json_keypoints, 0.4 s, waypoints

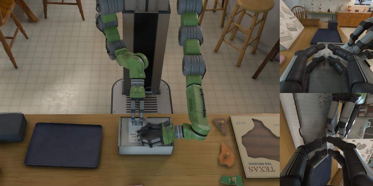R 606 -68 110, 78 -1 -63, 63 -1 78, 0, tips 18 -5 146, 18 7 147, -18 8 146, -18 -4 147. L 687 -53 102, -2 -98 -22, -100 2 0, 4, tips 18 10 147, 18 -10 146, -18 -10 147, -18 10 146. Base. Camera 1335 -118 1216, -62 5 -78, 3 100 4
{"right": {"points": [511.9, -65.9, 185.0, 599.3, -67.4, 102.2, 611.8, -67.6, 117.8], "thumb": [18.4, -5.1, 145.9], "index": [18.4, 7.1, 146.6], "middle": [-18.4, 8.2, 146.4], "ring": [-18.4, -3.8, 146.5]}, "left": {"points": [689.2, 63.9, 128.0, 675.0, -53.1, 102.0, 699.1, -53.5, 101.9], "thumb": [18.2, 10.0, 146.6], "index": [18.4, -10.0, 146.2], "middle": [-18.4, -10.1, 146.8], "ring": [-18.4, 9.6, 146.2]}, "base": [0.0, 0.0, 0.000]}

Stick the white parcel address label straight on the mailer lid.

{"right": {"points": [508.0, -66.0, 180.6, 601.7, -67.8, 104.8, 614.2, -67.9, 123.7], "thumb": [18.4, -8.8, 146.1], "index": [18.4, 10.8, 146.8], "middle": [-18.4, 11.8, 146.8], "ring": [-18.4, -7.2, 146.8]}, "left": {"points": [672.0, 52.3, 133.5, 657.6, -64.5, 107.4, 681.8, -65.0, 107.2], "thumb": [18.2, 9.9, 146.6], "index": [18.4, -10.3, 146.3], "middle": [-18.4, -10.1, 146.4], "ring": [-18.4, 10.0, 146.3]}, "base": [0.0, 0.1, 0.000]}
